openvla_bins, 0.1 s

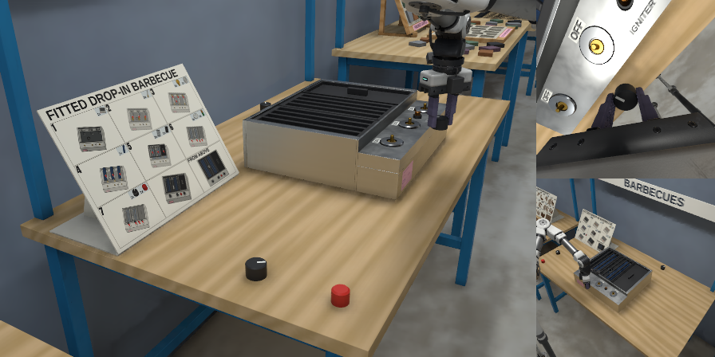R 409 -137 1259, 2 91 42, 93 -16 32, 36. Base. Camera 543, -2 -91 -42

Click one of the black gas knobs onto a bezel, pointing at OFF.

119 117 135 127 133 131 61 128 128 128
